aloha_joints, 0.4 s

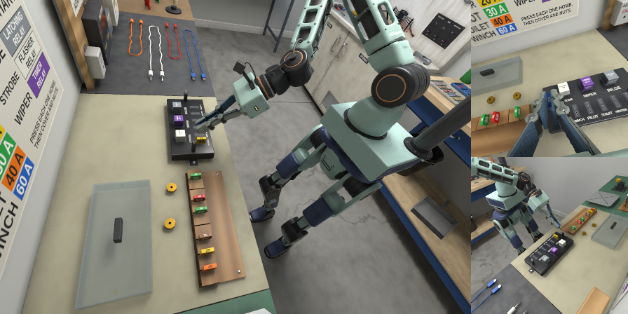R joints 81 60 76 138 -137 48 -83, 539 -128 1006, 73 -12 -67, -16 -99 0, 7. Torso joints 416. Base. Camera 722 289 1445, -40 -50 -77, -90 38 21
[1.414, 1.039, 1.332, 2.410, -2.389, 0.835, -1.451, 0.05, 0.416, 0.000, 0.000, 0.000]

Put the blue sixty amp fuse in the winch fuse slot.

[1.511, 1.123, 1.242, 2.390, -2.520, 0.776, -1.507, 0.00, 0.416, 0.000, 0.000, 0.000]
